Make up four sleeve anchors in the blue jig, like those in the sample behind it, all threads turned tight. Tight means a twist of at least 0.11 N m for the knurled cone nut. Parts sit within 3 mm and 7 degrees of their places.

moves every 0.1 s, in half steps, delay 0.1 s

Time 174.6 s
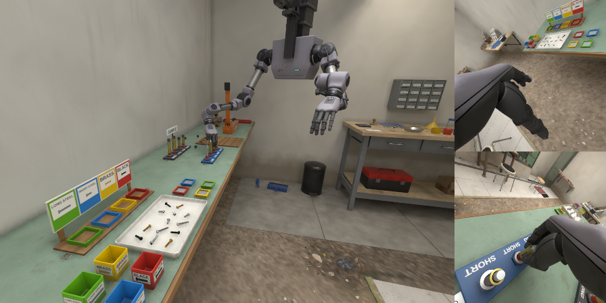C518 R479601598502600498531498405011t515533624i522559625m505558624r488543556l472540551e531532664 L598545471500600500566500575096t515512623i526395624m505394625r484394622l460398603e653524554

Rt500502500i500499500m500499500r500499500l500500501
R500498500t500501500i500501500m500500501r500500499l500500499
R500496500t500499500m500501500l500500499
R500494500i500501500
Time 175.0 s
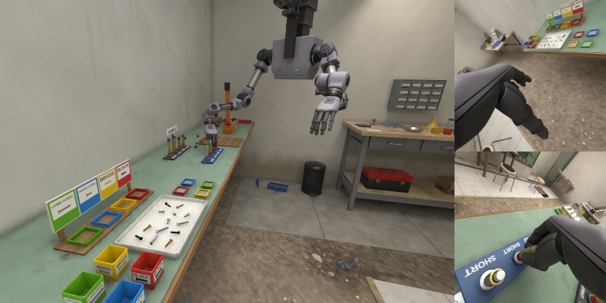C518 R479601597501600498531498405012t515532625i522560625m505559625r488542556l472540551e531532664 L598545471500600500566500575096t515512623i526395624m505394625r484394622l460398603e653524554

R500484500t500499500i500501500m500501500
R500468500t500497500i500503500m500503500
R499450502500502500500t500494500i501506500m500508500r500499503l500499503
R498434506500508500500t500491500i501509500m500511500r500499505l500499504
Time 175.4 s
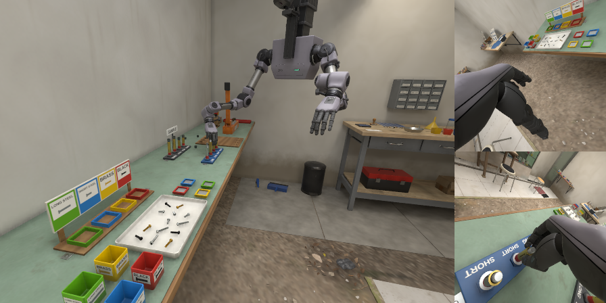C518 R479597597501600498531498405016t515530625i522562625m505560625r488543555l472540550e532532666 L598545471500600500566500575096t515512623i526395624m505394625r484394622l460398603e653524554

R496434524500526500500i501508500m500509501r500499505l500499504
R494446549500546500500r500499506l500499505
R493470576501558498500m500502500r500499505l500499504
R490492592501562498500r500499504l500499504
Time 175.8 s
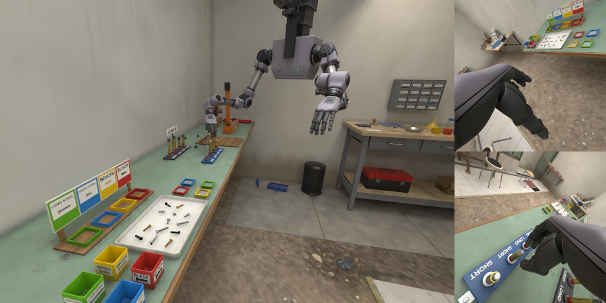C518 R478584603500600498512498401034t514522625i523572625m505571625r488541561l473539555e535535677 L598545471500600500566500575096t515512623i526395624m505394625r484394622l460398603e653524554

R489502600500564500500
R488504604502566501500
R488504602502564501500r500500501
R487502599500564500500
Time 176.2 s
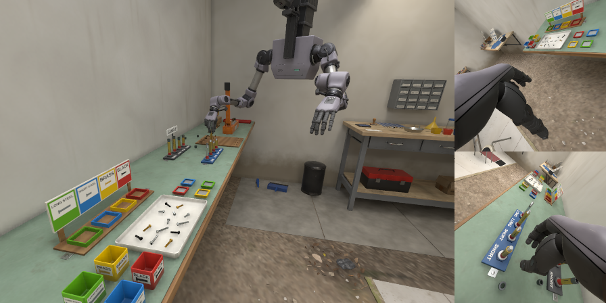C518 R476583624500600499466499406036t514521625i523572625m505572625r489540565l473538559e542536701 L598545471500600500566500575096t515512623i526395624m505394625r484394622l460398603e653524554

R489502600500564500500
R489504600502564501500
R487504599502562501500
R487504599500564500500
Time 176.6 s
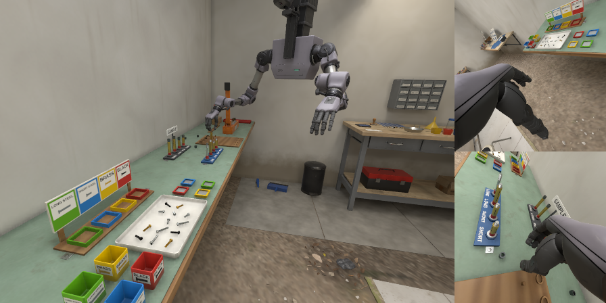C518 R474583642500600499431499428036t514521625i523572625m505572625r489540566l473538559e548530721 L598545471500600500566500575096t515512623i526395624m505394625r484394622l460398603e653524554

R488504604501566498500
R490506598503564499500
R488518583502558501500
R491532564502550501500
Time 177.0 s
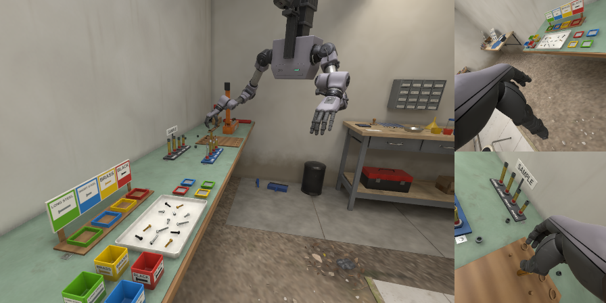C518 R471583666500600499404500473036t514521625i523572625m505572625r489540566l473538559e548521734 L598545471500600500566500575096t515512623i526395624m505394625r484394622l460398603e653524554

R496536537501536498500
R499530515501524498500
R501518504502512501500
R500510500
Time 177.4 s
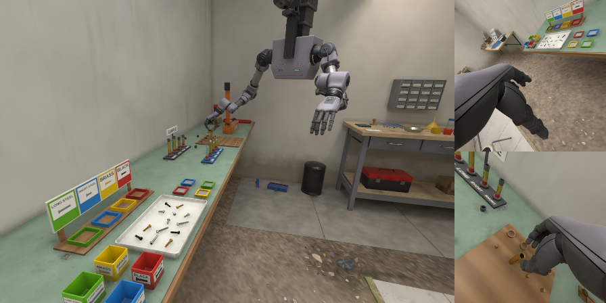C518 R470590676500600500400500501036t514521625i523572625m505572625r489540566l473538559e551523733 L598545471500600500566500575096t515512623i526395624m505394625r484394622l460398603e653524554

hold
R500502500500500500500
hold
hold
R501510498t501503500i500498500m500499500
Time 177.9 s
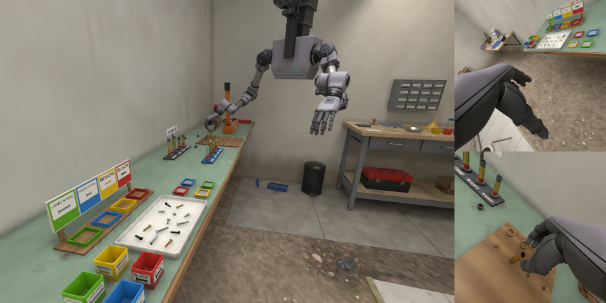C518 R470591676500600500400500503036t514521625i523572625m505572625r489540566l473538559e552524731 L598545471500600500566500575096t515512623i526395624m505394625r484394622l460398603e653524554

R501522498t501506500i499494500m500495500
R501538498t500509500i499491500m500492500
R500546500t500510500m500490500
R500542500t500505500i499494500m500495500
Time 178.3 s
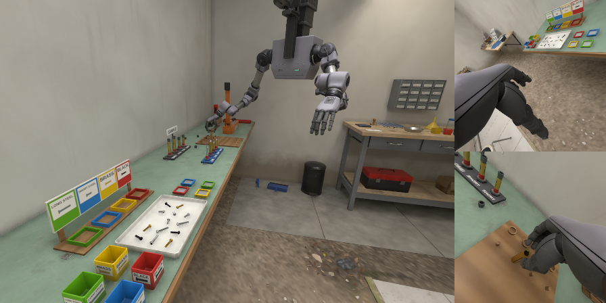C518 R470596675500600500400500503025t515527625i522567626m505568625r489540566l473538559e554527728 L598545471500600500566500575096t515512623i526395624m505394625r484394622l460398603e653524554

R500528500t500504500i500495500m500495500
R500514500t500503499i500497500m500499500
Rt501511496i500494498m500495498r500500498l500500498
Rt502518494i499492497m500493497r500500497
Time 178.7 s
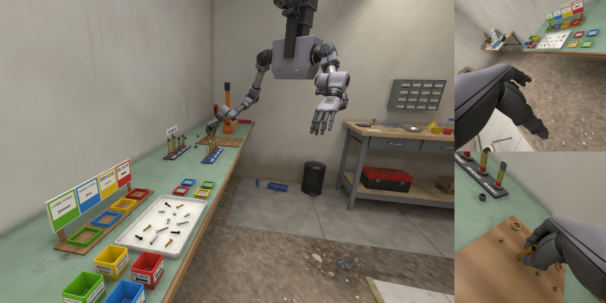C518 R470603675500600500400500503013t515532625i522560626m505561625r489540566l473538559e555530724 L598545471500600500566500575096t515512623i526395624m505394625r484394622l460398603e653524554

Rt502515495r500500497l500500497
Rm500493497r500500497
Rt502513496r500500497l500500498
R500498500t501512496m500494497r500500497l500500498
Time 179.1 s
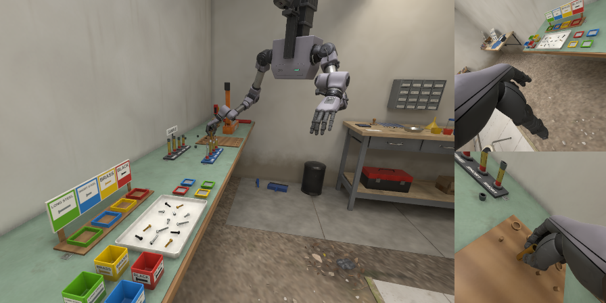C518 R470603675500600500400500503010t515535624i522560625m505560625r489540563l473538556e556530724 L598545471500600500566500575096t515512623i526395624m505394625r484394622l460398603e653524554

R500486500t501511497i499493498m500495498r500500497l500500498
R500472500i500494498r500501497l500501498
R498458499t501510497r500501497l500501498
R498450493500496500500l500501498
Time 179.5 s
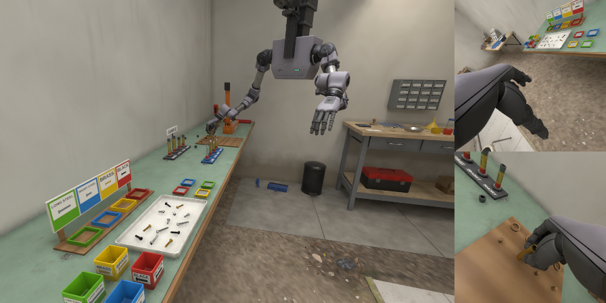C518 R470600675500600500400500503010t515535624i522560625m505560625r488541559l473538554e555528726 L598545471500600500566500575096t515512623i526395624m505394625r484394622l460398603e653524554

R500444468500490500500t501509497i500495498m500496498r500501498l500501498
R501442441501486498500t501508498
R501454405499484497500m500496499r500501499l500501499
R501466382500480500500t502509497l500501499
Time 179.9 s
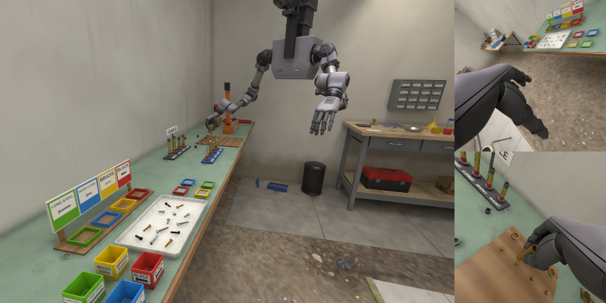C518 R470588669500600500400500496011t515534624i522560625m505560625r488542556l472539552e552527727 L598545471500600500566500575096t515512623i526395624m505394625r484394622l460398603e653524554

R503472374500480500500t502510497
R504472372500480500500m500496498
R502472372500478500500
R501474374500478500500
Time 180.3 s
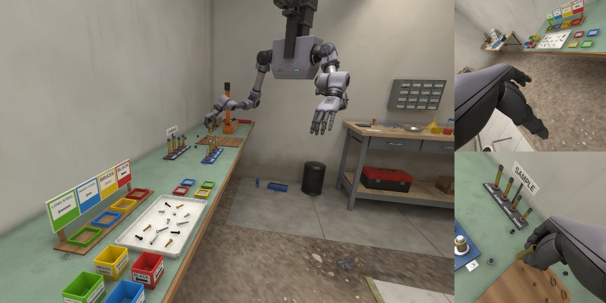C518 R470582646500600500401500484011t515534624i522560625m505560625r488543556l472540551e555538702 L598545471500600500566500575096t515512623i526395624m505394625r484394622l460398603e653524554

R501474374498480499500
R502472372498480499500
R503472374500480500500
R502472376499480502500
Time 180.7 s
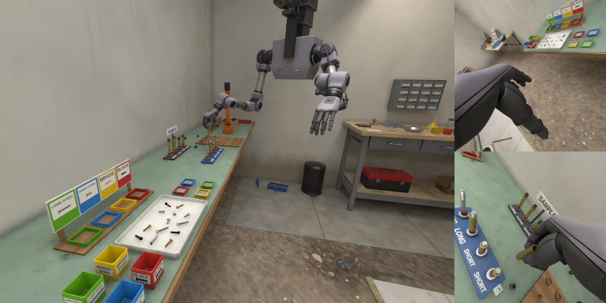C518 R471576615501600500406501467010t515534624i522560625m505560625r488543556l472540551e555541674 L598545471500600500566500575096t515512623i526395624m505394625r484394622l460398603e653524554

R501472374497480501500
R501472374500480500500
R502470372500478500500
R503474374498478499500
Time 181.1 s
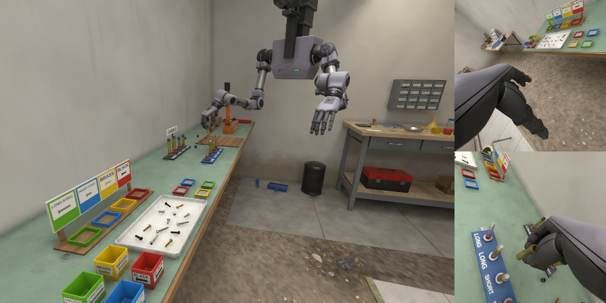C518 R471570588500600500412501453010t515534624i522560625m505560625r488543556l472540551e553535651 L598545471500600500566500575096t515512623i526395624m505394625r484394622l460398603e653524554

R502488389497482501500
R501502410499486502500
R502518446500488500500
R501526479
